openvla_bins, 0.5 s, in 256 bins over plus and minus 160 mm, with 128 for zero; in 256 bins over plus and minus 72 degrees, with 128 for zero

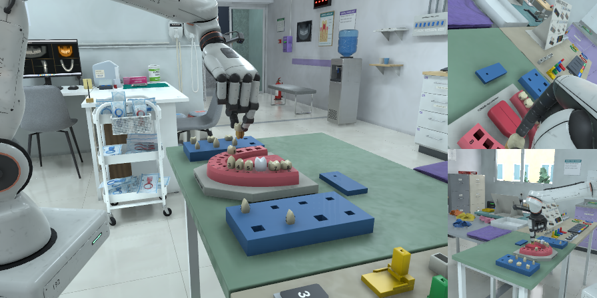R 39 -67 834, 2 96 29, 56 23 -80, 8, tips 21 46 176, 22 87 178, 9 64 89, -15 61 80, -32 60 73. Base. Camera 301, -2 -96 -28

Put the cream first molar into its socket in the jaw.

127 151 136 127 130 127 0 128 128 128 128 128 128 128 128 128 128 128 128 128 128 128 128 128 128
